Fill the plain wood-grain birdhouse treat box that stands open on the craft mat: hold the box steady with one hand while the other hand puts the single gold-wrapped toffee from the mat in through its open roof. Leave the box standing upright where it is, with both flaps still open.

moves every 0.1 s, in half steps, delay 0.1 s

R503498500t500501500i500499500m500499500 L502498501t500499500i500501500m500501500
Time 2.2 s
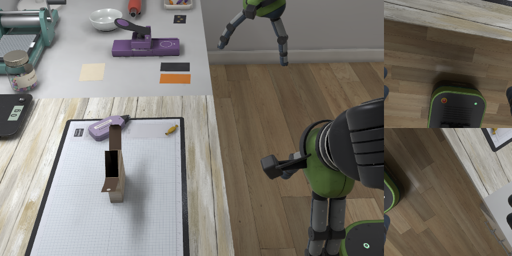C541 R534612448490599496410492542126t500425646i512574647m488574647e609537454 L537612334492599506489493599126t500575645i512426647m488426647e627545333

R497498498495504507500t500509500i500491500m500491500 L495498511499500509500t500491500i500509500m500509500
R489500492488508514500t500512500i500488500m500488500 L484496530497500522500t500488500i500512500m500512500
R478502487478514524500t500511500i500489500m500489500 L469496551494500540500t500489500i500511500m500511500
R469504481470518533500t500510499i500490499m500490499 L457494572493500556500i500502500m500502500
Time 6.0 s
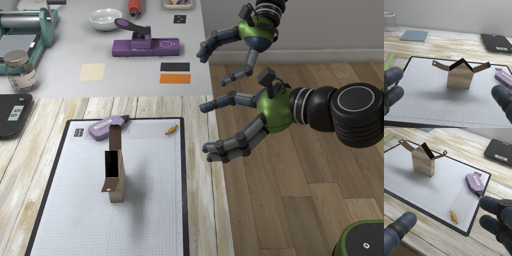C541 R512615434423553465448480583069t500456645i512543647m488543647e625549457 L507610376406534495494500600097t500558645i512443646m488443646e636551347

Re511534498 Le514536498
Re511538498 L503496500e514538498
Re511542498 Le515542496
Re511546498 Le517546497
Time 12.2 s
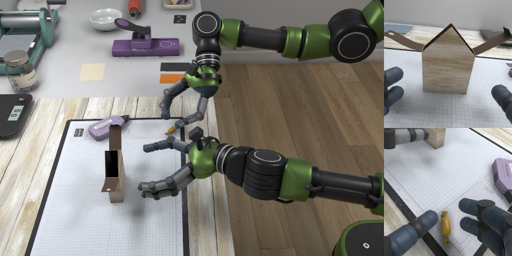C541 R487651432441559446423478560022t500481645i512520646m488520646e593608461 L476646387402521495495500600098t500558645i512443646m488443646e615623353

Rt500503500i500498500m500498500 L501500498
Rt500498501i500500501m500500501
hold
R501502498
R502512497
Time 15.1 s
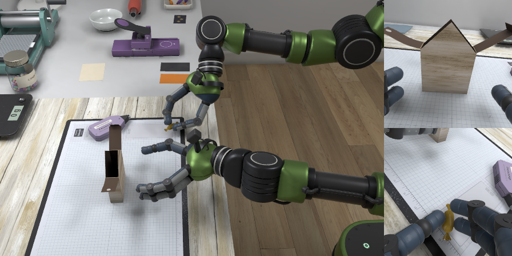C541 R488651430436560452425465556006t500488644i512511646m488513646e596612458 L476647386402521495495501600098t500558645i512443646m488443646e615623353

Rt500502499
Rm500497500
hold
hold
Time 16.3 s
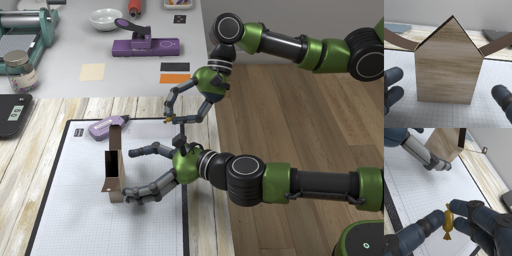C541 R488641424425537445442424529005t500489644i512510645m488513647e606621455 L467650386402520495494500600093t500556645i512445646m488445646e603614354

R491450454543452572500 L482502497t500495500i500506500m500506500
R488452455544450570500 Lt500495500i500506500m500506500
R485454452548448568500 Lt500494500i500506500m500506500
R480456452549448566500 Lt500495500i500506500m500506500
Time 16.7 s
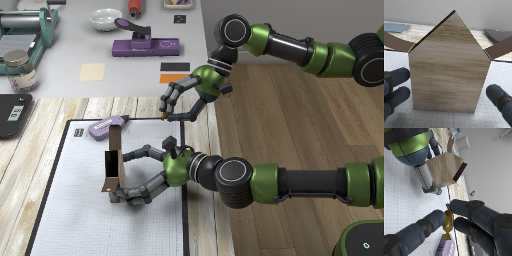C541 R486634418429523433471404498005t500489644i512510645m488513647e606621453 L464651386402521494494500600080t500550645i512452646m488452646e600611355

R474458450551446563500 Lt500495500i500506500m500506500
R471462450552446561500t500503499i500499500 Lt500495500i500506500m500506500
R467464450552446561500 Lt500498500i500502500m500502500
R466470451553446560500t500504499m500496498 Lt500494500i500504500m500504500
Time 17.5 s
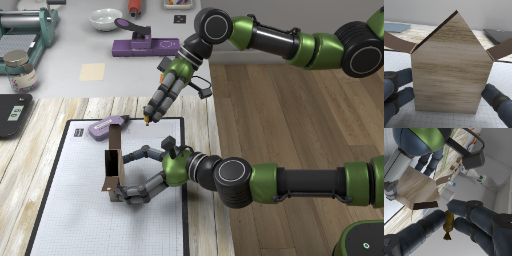C541 R477624402460530413547425453003t500490644i512508645m488513646e592608447 L464651386402521495494500600071t500544645i512457646m488457646e600611355

R455492463557446557500
R455498466557448557500
R456504472559450559500
R460510477559452559500
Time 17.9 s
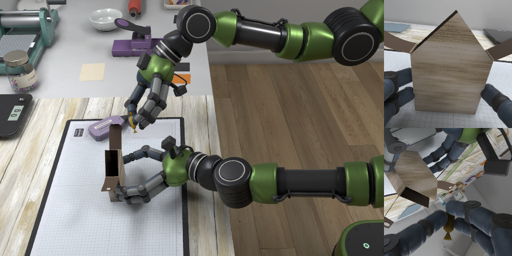C541 R470623397474546415578459454002t500491643i512506644m488513646e583598444 L464651386402521494494500600070t500544645i512457647m488457647e600611355

R464514482557454557500
R470516487554458552500
R479516492544466545500
R485514497534474536500
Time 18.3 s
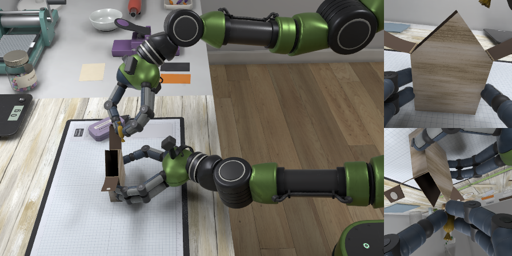C541 R464626394478563425595496469002t500491643i512506644m488513646e579591441 L464651386402521494494500600070t500544645i512457647m488457647e600611355

R493510500523484523500t500504499
Rt500501500i500503501m500494498
Rt500500501m500495499
R503498500
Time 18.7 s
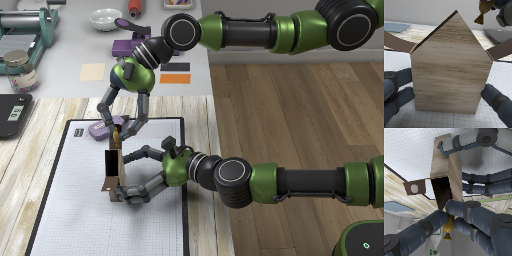C541 R462628394476569432597512478003t500490644i512507644m488513646e579590440 L464651386402521495494500600070t500544645i512457647m488457647e600611355

Rm500496499
Rt500503499
hold
hold
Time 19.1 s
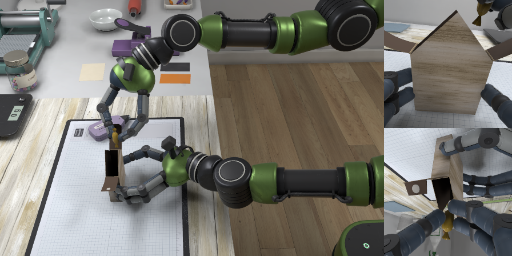C541 R462628394476569432597512478005t500489645i512509645m488512647e579590440 L464651386402521495494500600070t500544645i512457647m488457647e600611355

R504496501
hold
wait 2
R500506500500504500500
R496514499500508500500
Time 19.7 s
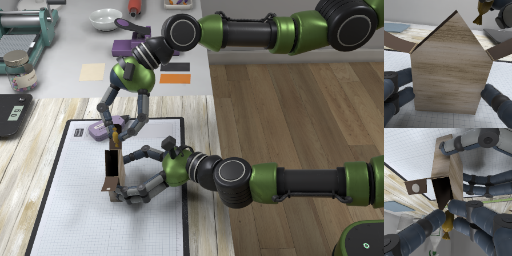C541 R462628394476569432597512478005t500489645i512509645m488512647e579590440 L464651386402521495494500600070t500544645i512457647m488457647e600611355

R494524498500512500500
R493528500500512500500
R496528499
R499522502500506500500
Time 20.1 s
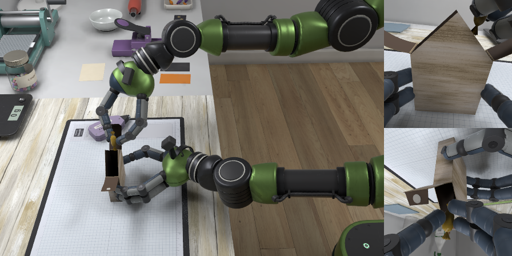C541 R461632394473569433596512473005t500489645i512509645m488512647e579589439 L464651386402521495494500600070t500544645i512457647m488457647e600611355

hold
hold
hold
hold
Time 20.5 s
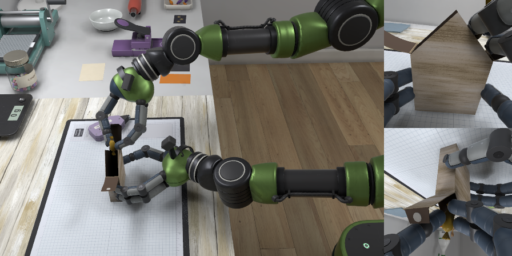C541 R460634394471569434595512471005t500489645i512509645m488512647e579589439 L464651386402521494494500600070t500544645i512457647m488457647e600611355

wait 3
R504500498
hold
hold
Rt500504498i500499500
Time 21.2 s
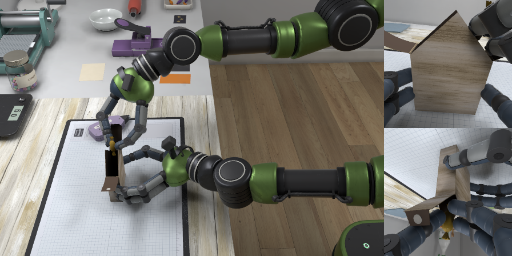C541 R460634394471569434595512471005t500489645i512509645m488512646e579589439 L464651386402521494494500600070t500544645i512457647m488457647e600611355

Rt500506498m500496499
Rt500506497i500498500m500495499
Rt500507497i500498499
Rt500505498m500495499
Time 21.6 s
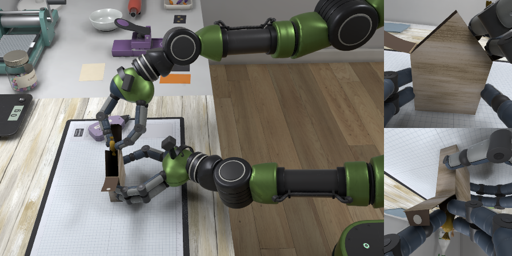C541 R460634394471569434595512471003t500490644i512507645m488512646e579589439 L464651386402521495494500600070t500544645i512457647m488457647e600611355

Rt500501500i500501500m500498500
Rt500499501i500502501m500501500
Rt500497500i500504501m500502500
Rt500497500i500505501m500504500
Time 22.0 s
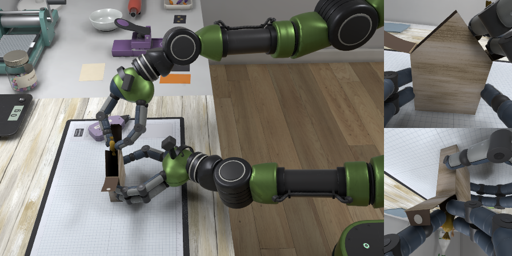C541 R460634394471569434595512471005t500488645i512508645m488512647e579589439 L464651386402521495494500600070t500544645i512457647m488457647e600611355

Rt500496499i500506500m500505500
Rt500493500i500507501m500508501
Ri500507501m500509501
Rt500496501i500507502m500510502
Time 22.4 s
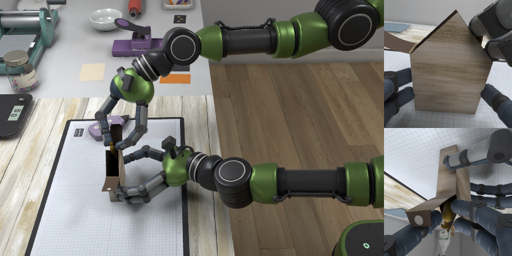C541 R460634394471569434595512471014t500482645i512513645m488515645e579589439 L464651386402521495494500600070t500544645i512457647m488457647e600611355

Ri500507502m500509502
R506496499499500502500t500499500i500508501m500509501
R509478501494502505500t500499500i500508501m500509501
R515456506488504511500t500497500i500511501m500511501 Lt500493500i500508499m500508499
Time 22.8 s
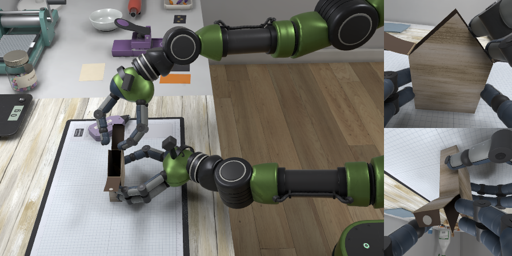C541 R460634395471569434595512471022t500480645i512518646m488520646e579590439 L464651386402520495494500600070t500544645i512456647m488456647e600611355

R526428518482508519500t500497500m500510501 Lt500498500i500503500m500503500
R536406532477510523500t500495500i500504500m500503500 Lt500501500i500499500m500499500
R546396542476510524500t500496500i500501500m500498500 Lt500501500i500497500m500497500
R551394546477508523500t500494500i500502500m500499500 Lt500502500i500496500m500496500
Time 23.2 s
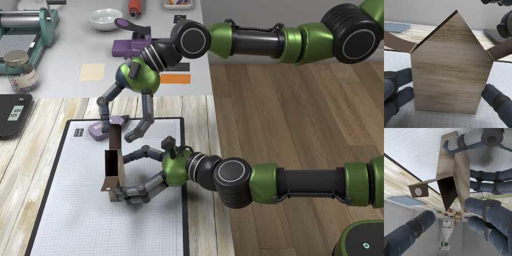C541 R463624397462560429592518466035t500475645i512527647m488529647e588603443 L463651386402521495494500600073t500546645i512455647m488455647e600611355

R553394550477508523500 Lt500504500i500496500m500496500
R553396550478508521500t500495500i500503500m500503500 Lt500513500i500489500m500489500
R552400548478508521500i500503500 Li500489500m500489500
R549406544479506519500t500496500i500504500m500504500 L507494497
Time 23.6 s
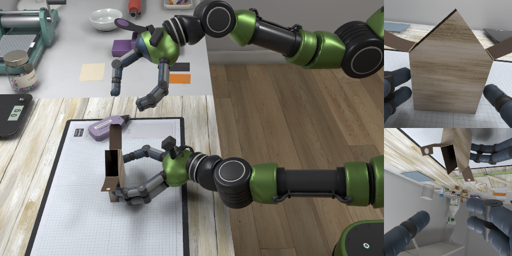C541 R471606405452545425588524458043t500469645i512529647m488530647e596613447 L464651386402521495494500600093t500556645i512446647m488446647e600611355

R540422538484506516500t500496500i500504500m500504500 L523488499
R532440527486504512500 L543480501
R520462517i500502500 L567470503500498500500
L585462504
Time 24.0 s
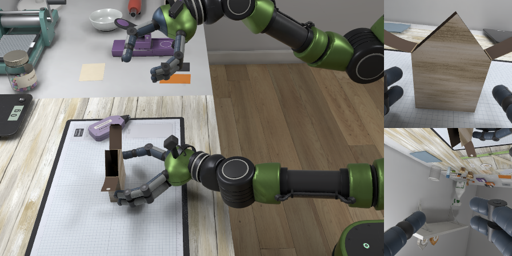C541 R476595411446535423584527454050t500466645i512533647m488533647e600617449 L468649386402521495494500600099t500559645i512442647m488442647e606617354

L597456502
L599454501
L597456502500498500500
L591460503
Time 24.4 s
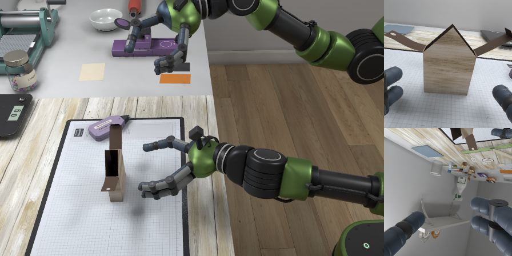C541 R477594411446534423584528454050t500466645i512533647m488533647e600617449 L480644387402521494494500600100t500559645i512442647m488442647e622628352

L577466502
R503498500 L559474503
L536482501
hold
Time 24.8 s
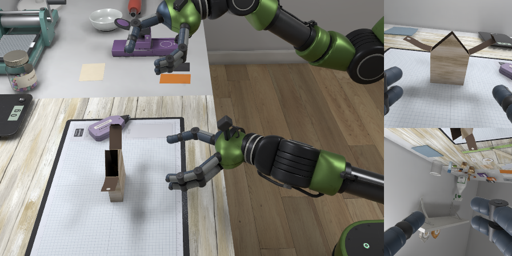C541 R477594411446534423584528454050t500466645i512533647m488533647e600617449 L492639387403521493493500600100t500559645i512442647m488442647e631632351

hold
L504496501
hold
hold
L503498500
